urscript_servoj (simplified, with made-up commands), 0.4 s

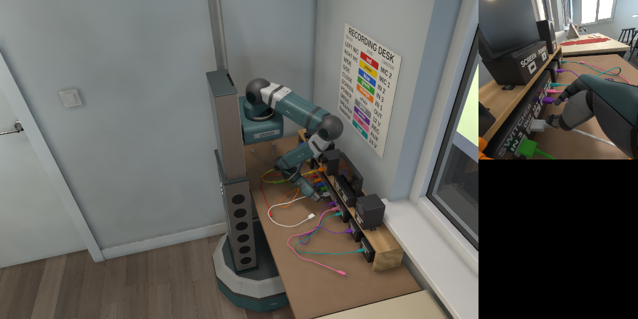R joints 52 95 131 -103 63, 275 -213 61, 74 -8 -66, -12 -99 -2, 14, tips 15 27 124, 15 67 125, 6 44 71. Torso joints 773. Base. Camera -246 -1338 1219, 11 79 -60, 97 -21 -9
servoj([0.9030, 1.6592, 2.2835, -1.7976, 1.0998])
rq_move(218)
set_thumb([0.015, 0.027, 0.124])
set_index([0.015, 0.067, 0.125])
set_middle([0.006, 0.044, 0.071])
set_torso([0.773])
set_base([0.000, 0.000, 0.0000])

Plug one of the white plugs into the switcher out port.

servoj([0.8982, 1.6758, 2.2760, -1.8234, 1.0916])
rq_move(222)
set_thumb([0.015, 0.029, 0.124])
set_index([0.015, 0.064, 0.125])
set_middle([0.006, 0.044, 0.074])
set_base([0.000, 0.000, -0.0003])
